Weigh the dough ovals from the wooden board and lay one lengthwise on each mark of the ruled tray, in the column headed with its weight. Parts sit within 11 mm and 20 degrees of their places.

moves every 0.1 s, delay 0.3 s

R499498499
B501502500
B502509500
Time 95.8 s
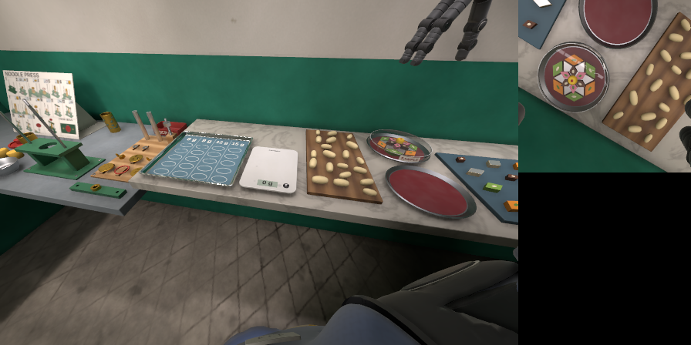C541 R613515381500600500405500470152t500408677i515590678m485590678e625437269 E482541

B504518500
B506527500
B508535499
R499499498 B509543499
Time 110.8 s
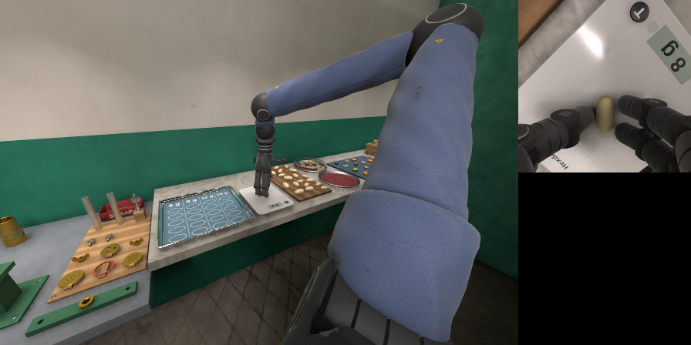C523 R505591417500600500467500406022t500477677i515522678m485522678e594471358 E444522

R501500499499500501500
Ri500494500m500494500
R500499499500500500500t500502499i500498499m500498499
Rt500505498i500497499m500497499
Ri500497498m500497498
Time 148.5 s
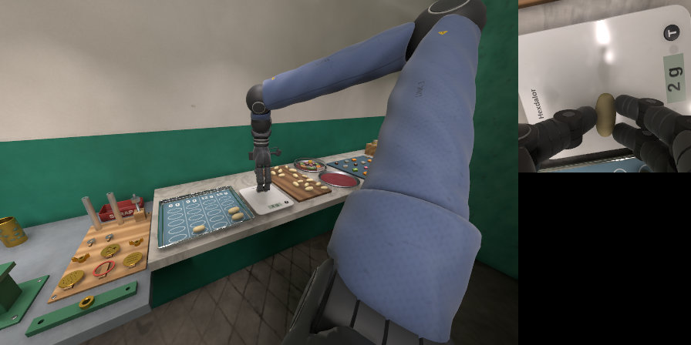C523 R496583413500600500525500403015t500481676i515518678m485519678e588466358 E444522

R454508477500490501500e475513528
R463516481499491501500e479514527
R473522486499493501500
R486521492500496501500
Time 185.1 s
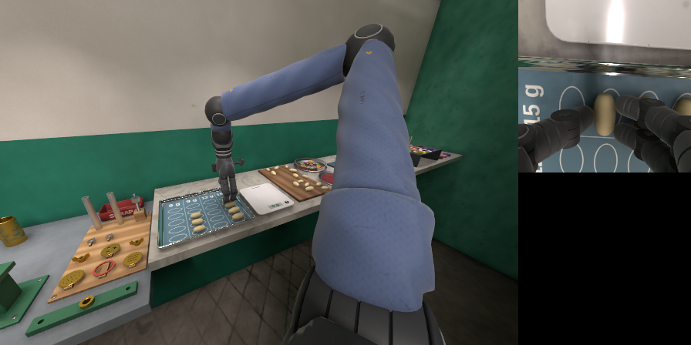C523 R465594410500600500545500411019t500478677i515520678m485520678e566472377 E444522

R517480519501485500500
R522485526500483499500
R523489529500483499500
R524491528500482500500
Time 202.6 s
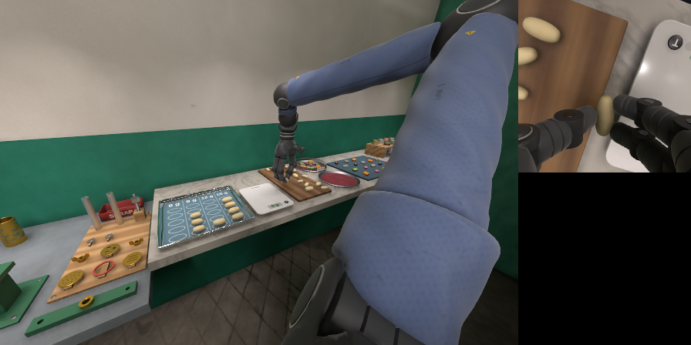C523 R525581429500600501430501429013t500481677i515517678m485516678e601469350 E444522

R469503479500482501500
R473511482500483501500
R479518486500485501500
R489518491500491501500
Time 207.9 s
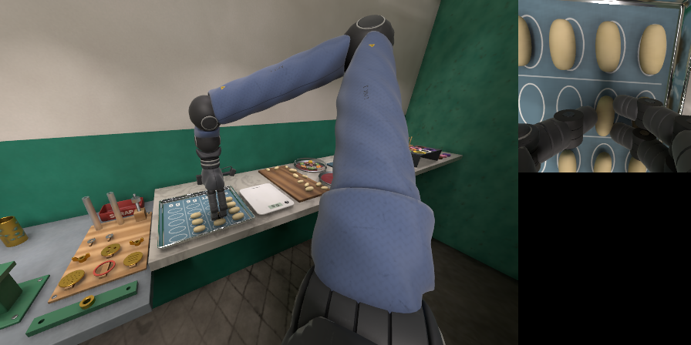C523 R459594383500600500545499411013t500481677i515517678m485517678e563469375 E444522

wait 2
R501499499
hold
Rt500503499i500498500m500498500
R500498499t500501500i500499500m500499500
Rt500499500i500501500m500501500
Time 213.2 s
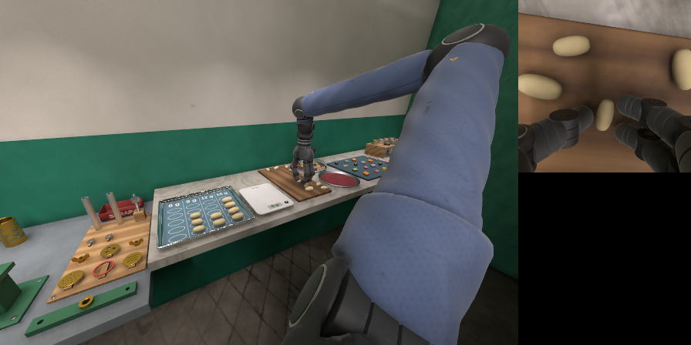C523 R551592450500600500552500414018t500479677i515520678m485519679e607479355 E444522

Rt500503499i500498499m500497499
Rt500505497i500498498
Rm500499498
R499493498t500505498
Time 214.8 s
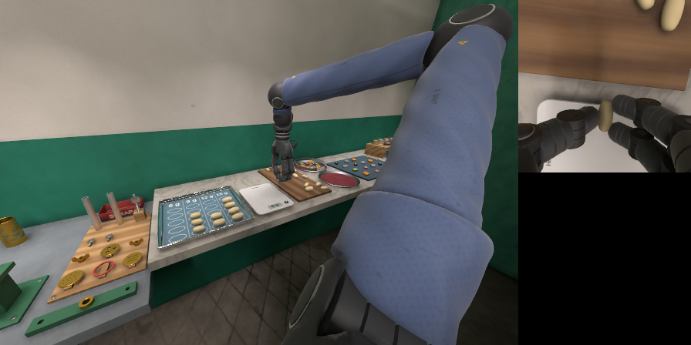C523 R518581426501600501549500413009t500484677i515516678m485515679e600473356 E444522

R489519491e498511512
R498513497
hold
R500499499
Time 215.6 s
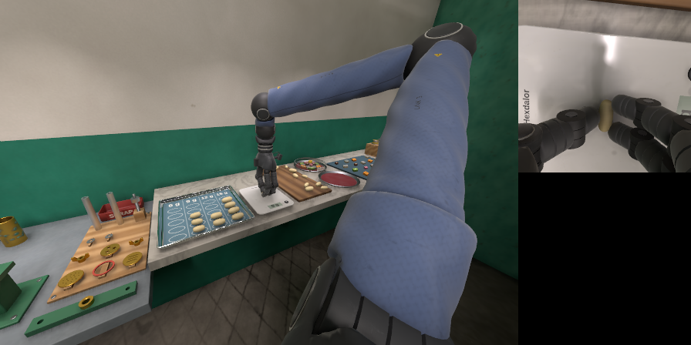C523 R505591417500600500548500412009t500484677i515516678m485515679e597477362 E444522

Rt500498500i500502500m500502500
Rt500497500i500503500m500503500
Rt500496500i500504500m500504500
Rm500504500
Rt500498500i500501500
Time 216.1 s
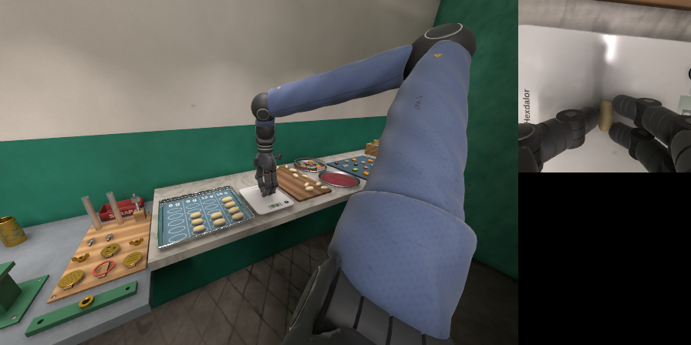C523 R505591417500600500548500412012t500482677i515518678m485516679e597477362 E444522

hold
hold
hold
hold
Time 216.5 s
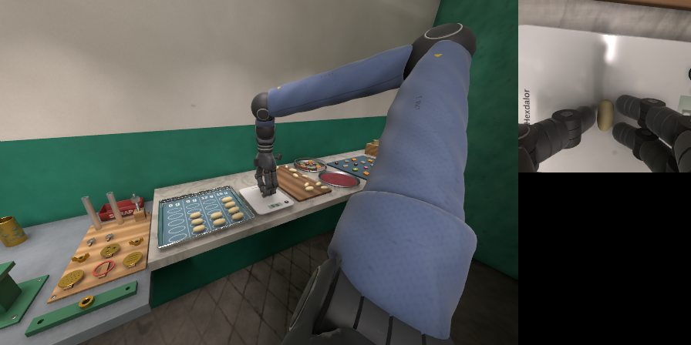C523 R505591417500600500548500412018t500479677i515520678m485520679e597477362 E444522

hold
R500499498t500505500i500495500m500494499
hold
R500499499t500505500m500494499
Rt500505500i500495500m500495500
Rt500502499i500499500m500499500
Rt500504498i500497499m500498499
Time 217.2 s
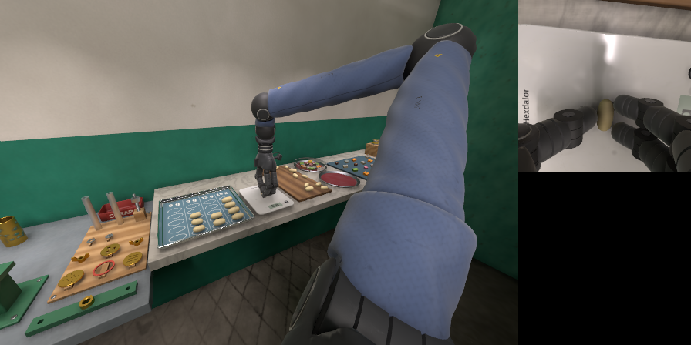C523 R505591417500600500548500412011t500483677i515517678m485516678e597477362 E444522

hold
R500497498t500505499i500496499m500496499
R499488497i500496499
R494479494
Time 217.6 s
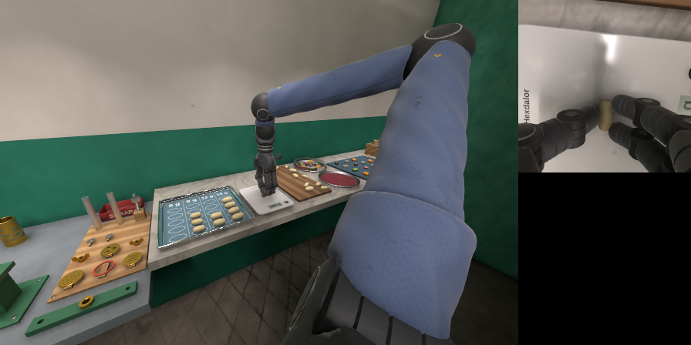C523 R505591417500600500548500412009t500484677i515516678m485515678e597477362 E444522

R480477482
R467482470500501500500
R459488464
R457492463
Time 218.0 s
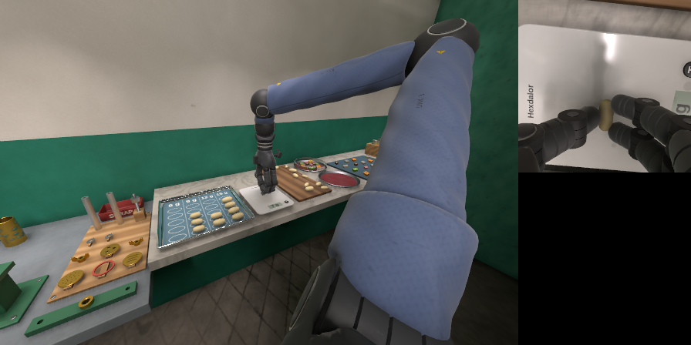C523 R503585415500600500548500412008t500485677i515515678m485515678e595473360 E444522

R457495462
R457497462500501501500
R457498462
R457499462
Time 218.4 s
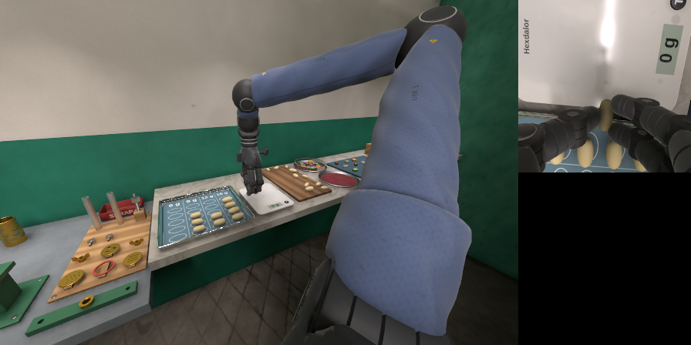C523 R485581401501600501547500412008t500485677i515515678m485515678e585468363 E444522

R457500462
R457502462499501501500e465502519
R457503462e463504520
R457505463e460498512
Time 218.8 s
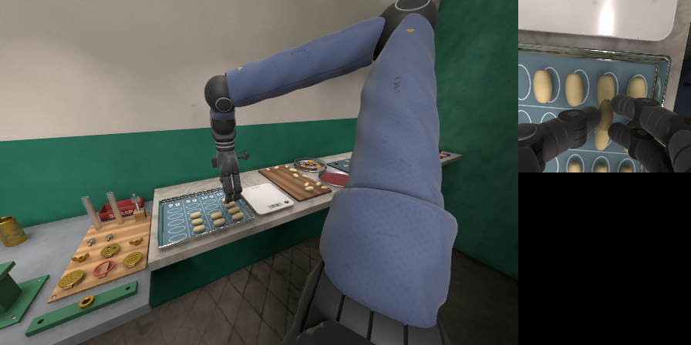C523 R465581383501600501547501412008t500485677i515515678m485515678e569462365 E444522

R457506462499501501500e457493505
R458509462e455496506
R464515468e461511519
R473521476e468526531
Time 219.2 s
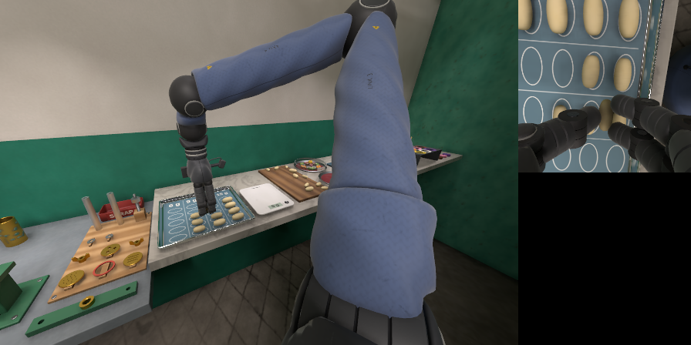C523 R448583370501600501546501411008t500485677i515515678m485515678e550460369 E444522

R485521487e481531532
R495517495e493523523
R500508498
hold
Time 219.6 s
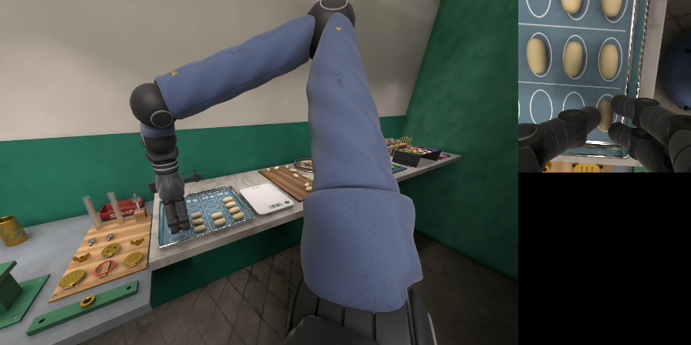C523 R435591358501600501545500411008t500485677i515515678m485515678e535466378 E444522

hold
hold
Rt500503499i500497499m500497499
Rt500501500i500499500m500499500
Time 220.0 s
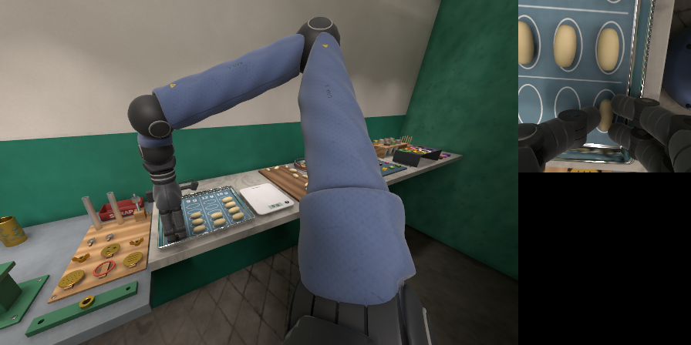C523 R434594357500600500545500411008t500485677i515515678m485515678e535468381 E444522

Rt500499500i500501500m500501500
Rt500498500i500502500m500502500
Rt500497500i500503500m500503500
hold
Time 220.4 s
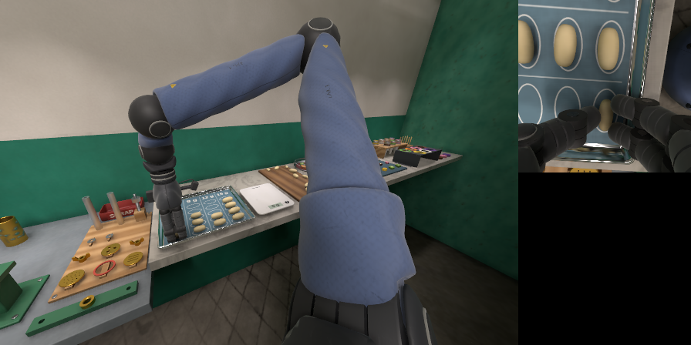C523 R434594358500600500545500411008t500484677i515515679m485515679e535468381 E444522

Ri500501500
hold
hold
hold
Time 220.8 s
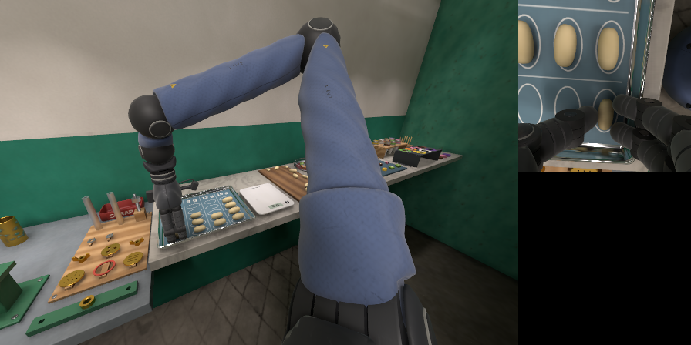C523 R434594358500600500545500411014t500481678i515518679m485518679e535468381 E444522

R501489499t500494499i500505499m500505499
R503479502
R511474516500498500500i500504500
R521476531500496500500m500502500
R527482540500495500500e539512504
R529487543500495500500e536514504
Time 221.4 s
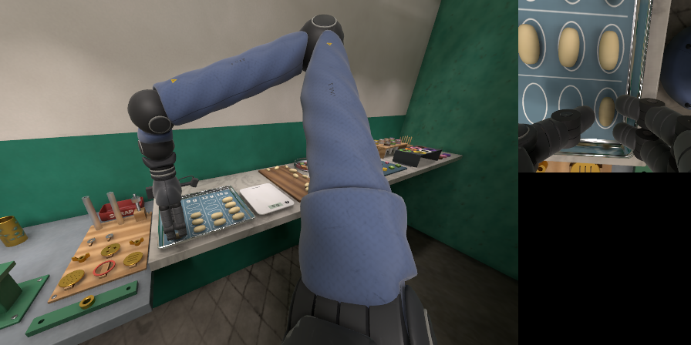C523 R436588361500600500546500411024t500476677i515522678m485522678e540467379 E444522

R529491544501495499500e533514504
R529492543501495499500t500501500e528504495
R529493543501495499500e525496488
R530493544501495499500e523499491
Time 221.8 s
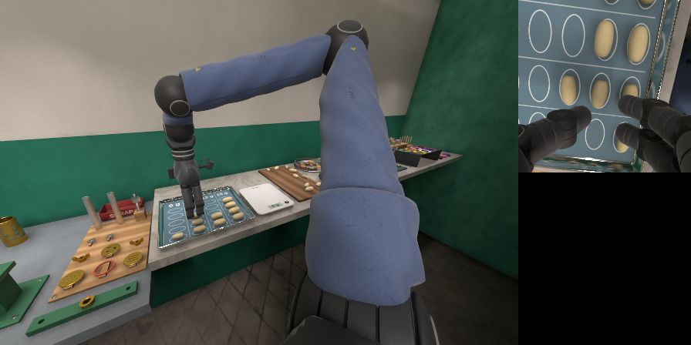C523 R446582376499600499552500414025t500475677i515523678m485522678e557472380 E444522

R530495545502495499500e519496490
R530497545502495499500e514491486
R530496544501495499500e513495490
R530496544501495500500
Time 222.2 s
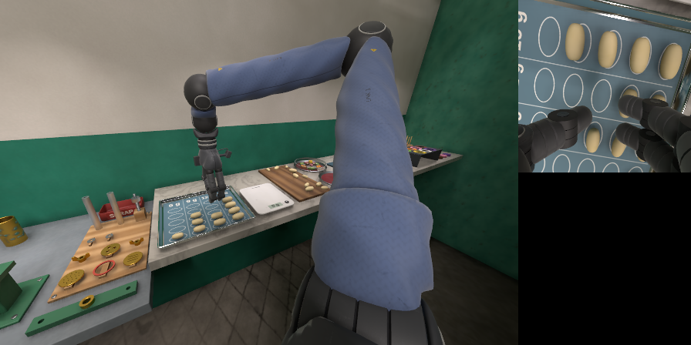C523 R459580395500600499558499419024t500476676i515523678m485522678e567471375 E444522

R530497545502496500500
R530498545502496499500
R530498545501495499500
R530498545501495499500
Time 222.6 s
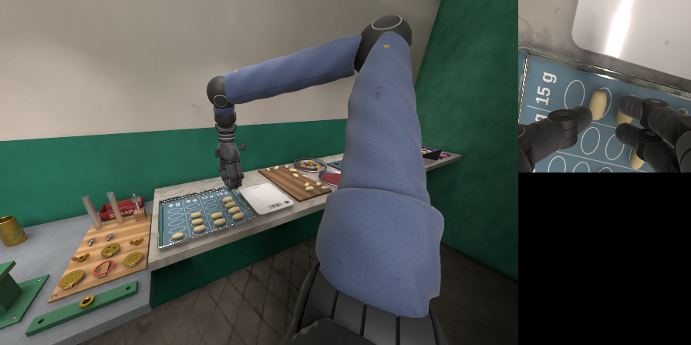C523 R472579415499600499564500423024t500476676i515523678m485522678e574471372 E444522

R530498545502495499500
R530498544502495499500
R530499545501495499500
R530500545501495499500
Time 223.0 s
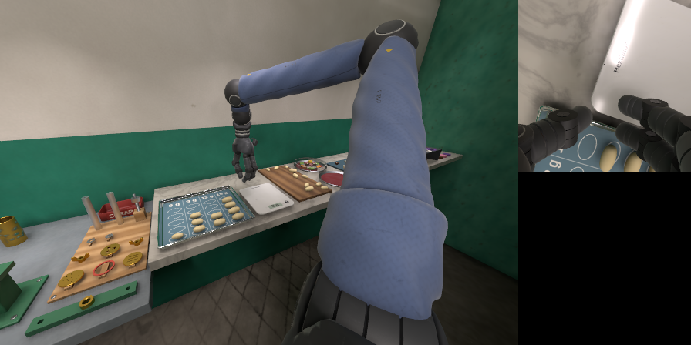C523 R485579434499600499569500428024t500476676i515523678m485522678e575472372 E444522

R530500545502495500500
R530499545502495500500
R530500545501495499500
R529501545501495499500
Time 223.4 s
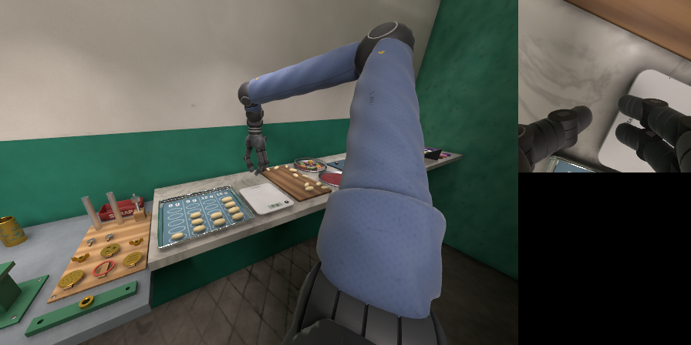C523 R497579454500600499574499433024t500476676i515523678m485522678e573473374 E444522

R529502545502495499500
R530502544502496499500
R531503544501496500500
R529505543501495500500
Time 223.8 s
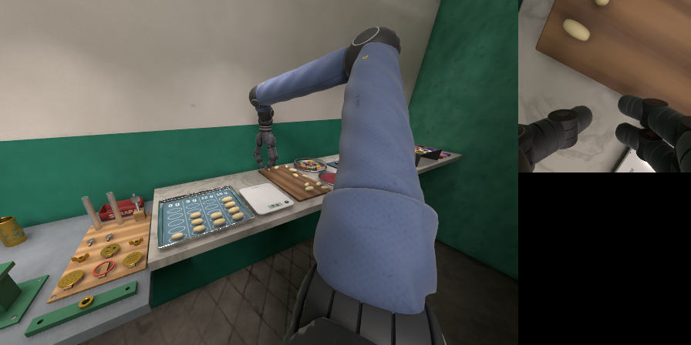C523 R510580473499600499579500439024t500476676i515523678m485522678e566474378 E444522

R523508535502496499500
R516508524502497499500
R509504512
hold
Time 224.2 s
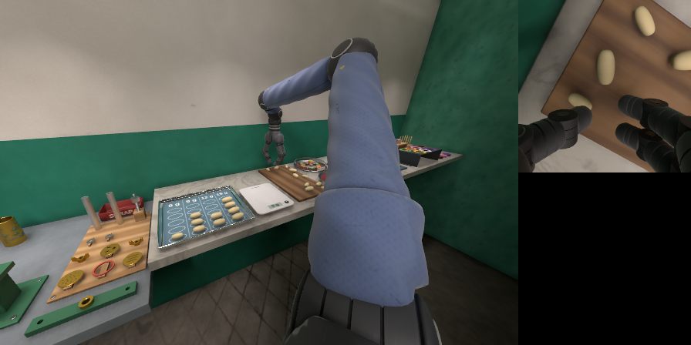C523 R523583492499600499583500444024t500476676i515523678m485522678e557479384 E444522

hold
hold
R500498499
hold
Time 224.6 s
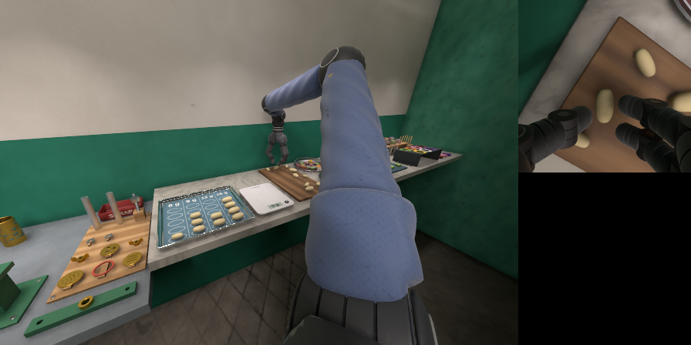C523 R526585496500600500584500446024t500476676i515523678m485522678e556480386 E444522

R500500499500499500500
R501504499
R501508499
R501511499
R500511499
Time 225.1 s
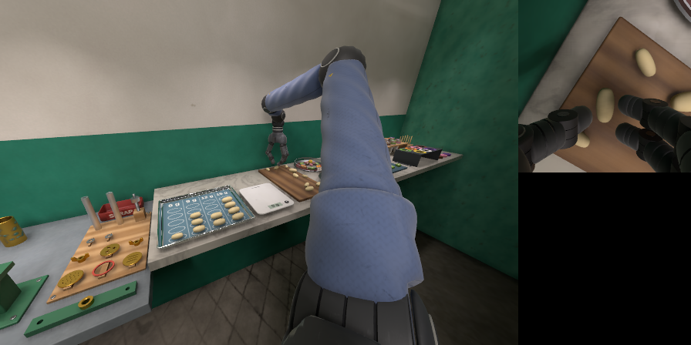C523 R526586497500600500585500447024t500476676i515523678m485522678e556480386 E444522

R500508499
R500503499
hold
R500498498
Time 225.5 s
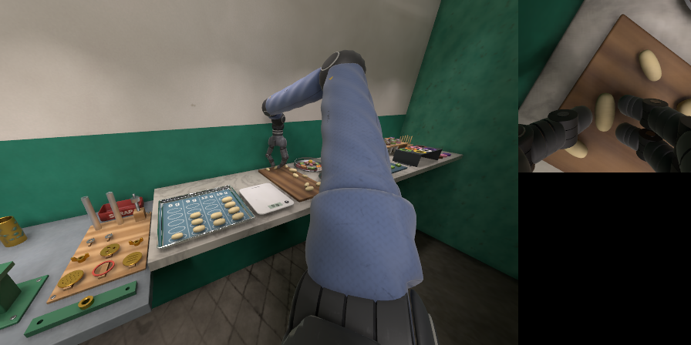C523 R526591497500600500585500447024t500476676i515523678m485522678e557483387 E444522

hold
hold
hold
hold
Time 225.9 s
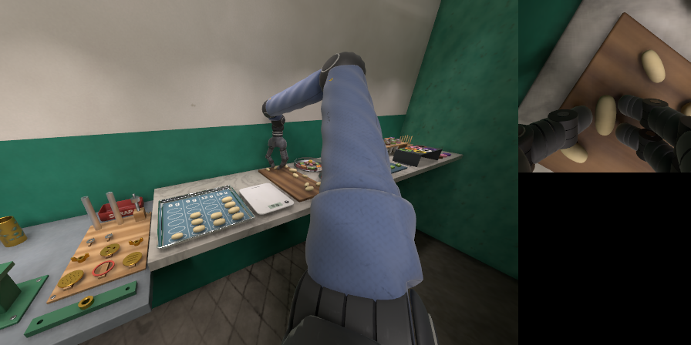C523 R526592497500600500585500447024t500476676i515523678m485522678e558483387 E444522

R500498498
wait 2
Rt500504500i500495500m500496500
Rt500505500i500494500
Rm500496500
Rt500505500i500494500m500495500
Rt500499500i500499499
Rt500501500i500498499m500499500
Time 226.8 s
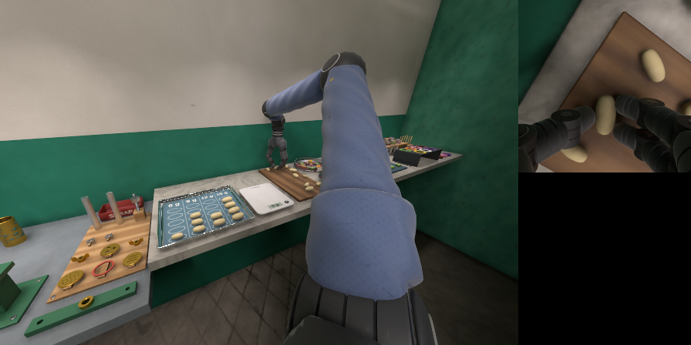C523 R526592497500600500585500447016t500480677i515518679m485519678e558483387 E444522

Rt500504498i500496498m500499499
hold
R500496498m500499499
R500488497m500498499e498503503
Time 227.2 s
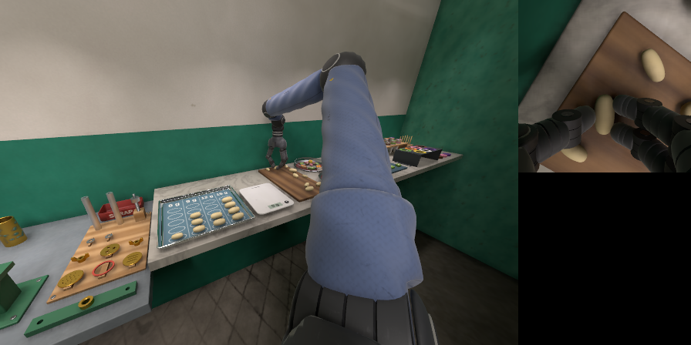C523 R526592497500600500585500447014t500481677i515517678m485518678e558483387 E444522

R499480493
R496477478500502500500
R492479462500504500500
R489483452500505500500
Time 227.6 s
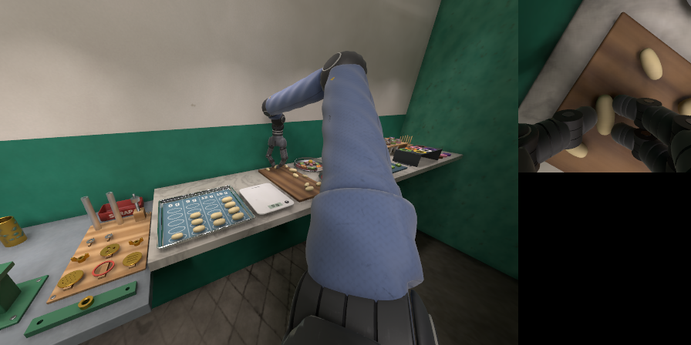C523 R526588496500600500585500447014t500481676i515517678m485518678e558482386 E444522

R488488450500505500500
R487492449499504500500
R487494449499504500500
R488495449499505500500
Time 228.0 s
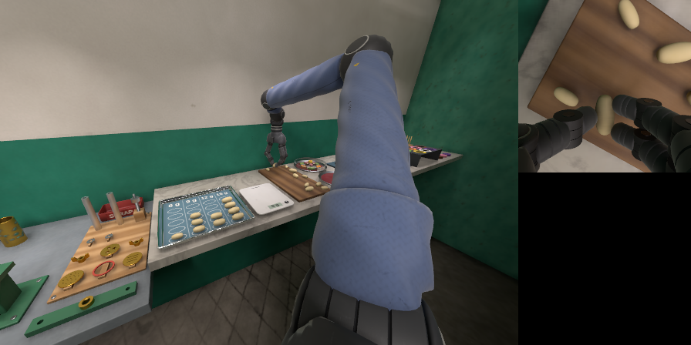C523 R520581475500600501580501441013t500481676i515517678m485518678e571475377 E444522

R488496448499505500500e516489481
R488498447498505500500e513488480
R486498447498505500500e516495484
R487500448499504501500e520503489
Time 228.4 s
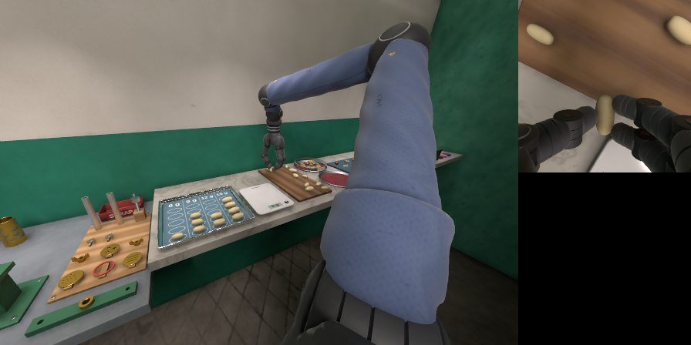C523 R515580454501600501576501435013t500481676i515517678m485517678e582472367 E444522

R488502449499504501500
R488504449499505500500
R488507450499505500500
R489513459499504500500
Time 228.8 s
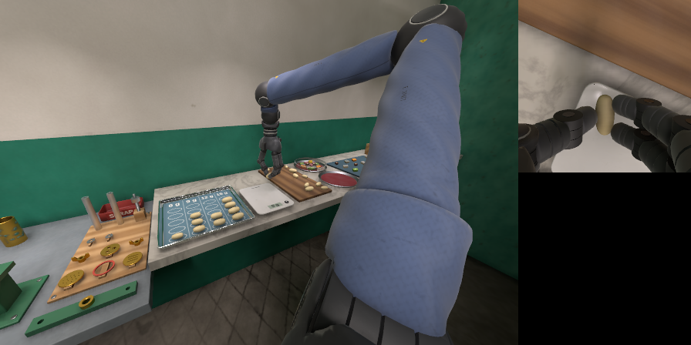C523 R510580435500600501572501431013t500481676i515516678m485517678e591470360 E444522

R492519470498503500500
R496520484
R499515494
R500507498500500501500
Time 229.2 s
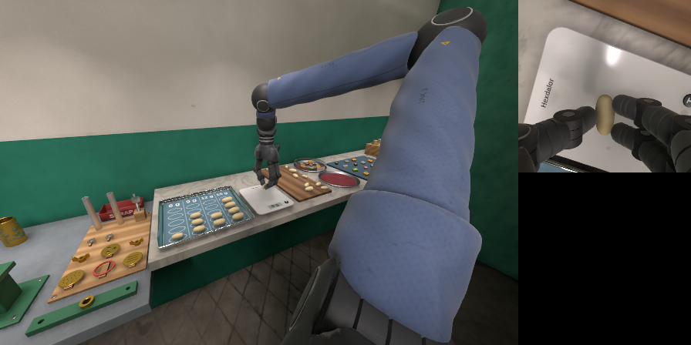C523 R505586418501600501568500427013t500481676i515516678m485517678e596473359 E444522

hold
hold
hold
Ri500498500
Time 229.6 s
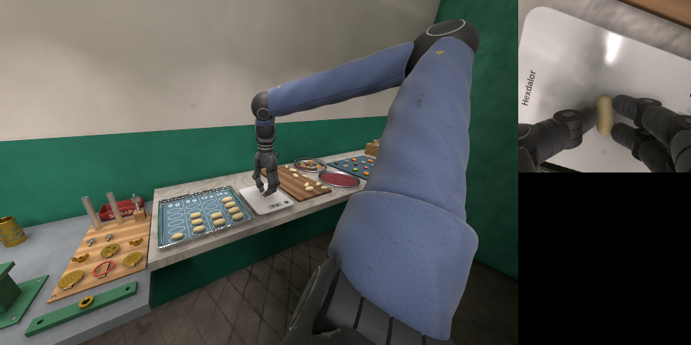C523 R505590417500600500568500426013t500481676i515516678m485517678e597476361 E444522

Rt500501500i500499500m500499500
Rt500499500i500501500m500501500
Rt500498500i500502500m500502500
Rt500496500i500504500m500504500
Rt500497500m500503500
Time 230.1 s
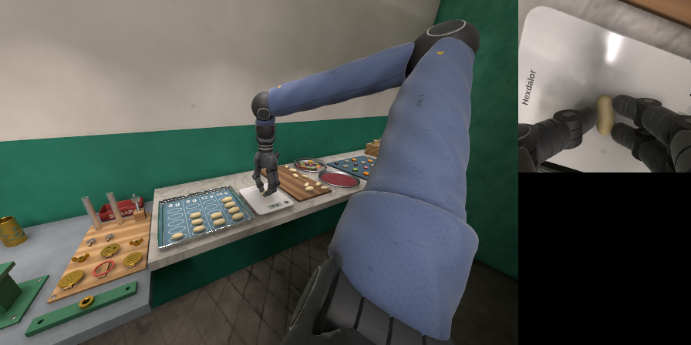C523 R505590417500600500568500426014t500481676i515517678m485518678e597476361 E444522

Ri500503500
Rt500499500
Rm500501500
hold
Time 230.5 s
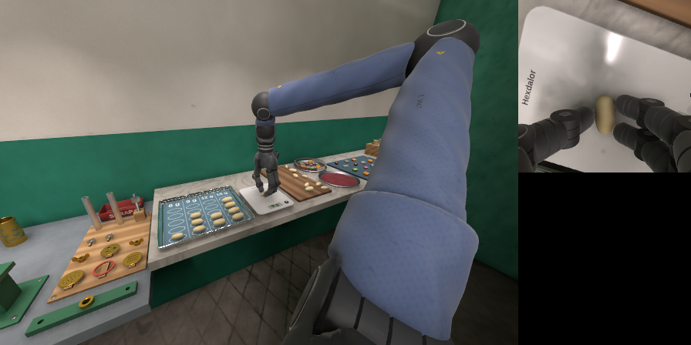C523 R505590417500600500568500426021t500477676i515520678m485521678e597476361 E444522

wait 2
R500499499t500505500i500494499m500496500
R500500499
Ri500494500
Rt500499500i500501500m500496500
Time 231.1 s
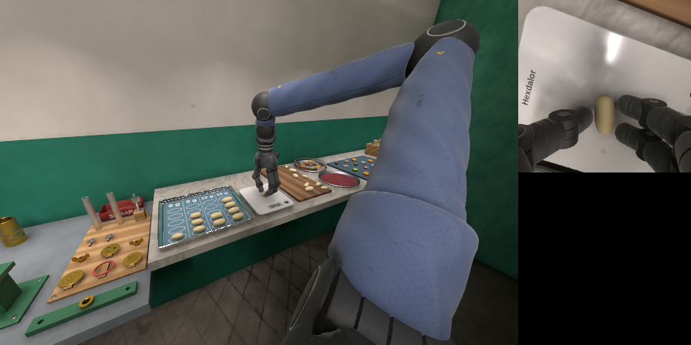C523 R505590417500600500568500426018t500479676i515519678m485520678e597476361 E444522

Rt500502499i500499499m500499499
Rt500504499i500498499
hold
R500497498m500499500
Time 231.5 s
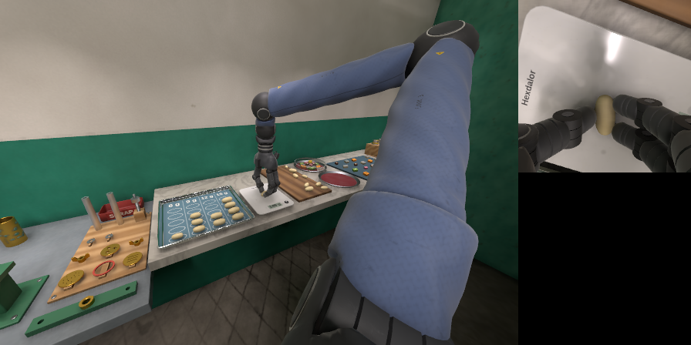C523 R505590417500600500568500426016t500480677i515518678m485518678e597476361 E444522

R498488497500501500500m500498500
R493478495500502500500i500497499
R477477487500504500500m500497499
R461483480500506499500
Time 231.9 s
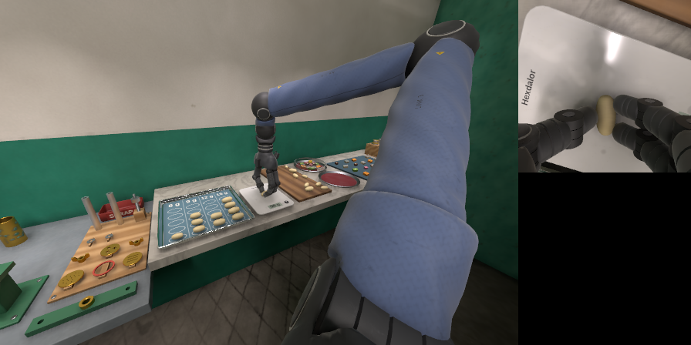C523 R504588416500600500567500426014t500482676i515518678m485519678e597475360 E444522

R452490475499507499500
R449495474499507500500
R449499473500507501500
R450501473500508501500
